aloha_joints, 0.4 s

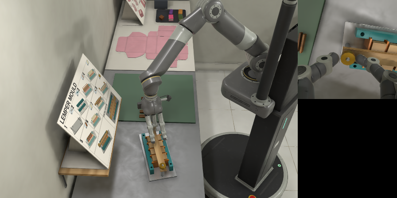R joints -44 41 29 96 -40 58 -83, 299 530 98, 0 0 -100, -88 48 0, 33, tips 0 -29 175, 30 118 163, 0 27 178, -30 124 157. Torso joints 709. Base. Camera -472 1307 1269, 52 -52 -68, -72 -70 -2
[-0.769, 0.722, 0.512, 1.672, -0.704, 1.007, -1.446, 0.21, 0.000, -0.029, 0.175, 0.030, 0.118, 0.163, 0.000, 0.027, 0.178, -0.030, 0.124, 0.157, 0.709, 0.000, 0.000, 0.000]

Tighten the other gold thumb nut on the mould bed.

[-0.663, 0.773, 0.670, 1.667, -0.863, 1.064, -2.221, 0.21, 0.000, -0.029, 0.175, 0.030, 0.121, 0.160, 0.000, 0.027, 0.178, -0.030, 0.124, 0.157, 0.709, 0.000, 0.000, 0.000]
